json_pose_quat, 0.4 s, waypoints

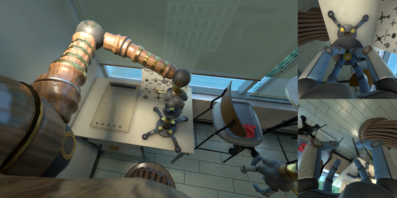R 304 -500 1128, 0 0 -100, 0 100 0, 80, tips 0 -50 179, 50 0 179, 0 50 179, -50 0 179. L 514 2 1203, 1 0 -100, 67 74 0, 23, tips 0 21 179, 22 0 179, -1 -21 179, -21 0 179. Base. Camera 104 18 1902, 52 17 -84, 31 -95 0
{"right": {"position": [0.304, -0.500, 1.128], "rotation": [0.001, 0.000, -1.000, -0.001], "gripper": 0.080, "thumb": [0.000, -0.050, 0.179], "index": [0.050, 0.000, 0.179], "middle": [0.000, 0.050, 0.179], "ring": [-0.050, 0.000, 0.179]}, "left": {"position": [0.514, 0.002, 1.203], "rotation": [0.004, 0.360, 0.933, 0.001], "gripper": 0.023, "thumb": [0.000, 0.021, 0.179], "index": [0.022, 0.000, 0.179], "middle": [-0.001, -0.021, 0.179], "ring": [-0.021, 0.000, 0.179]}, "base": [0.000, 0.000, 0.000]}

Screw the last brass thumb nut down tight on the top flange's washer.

{"right": {"gripper": 0.079}, "left": {"position": [0.513, 0.002, 1.205], "rotation": [0.000, 0.683, 0.730, 0.003], "gripper": 0.008, "thumb": [0.000, 0.012, 0.174], "index": [0.008, 0.000, 0.171], "middle": [0.001, -0.007, 0.172], "ring": [-0.007, 0.000, 0.172]}}
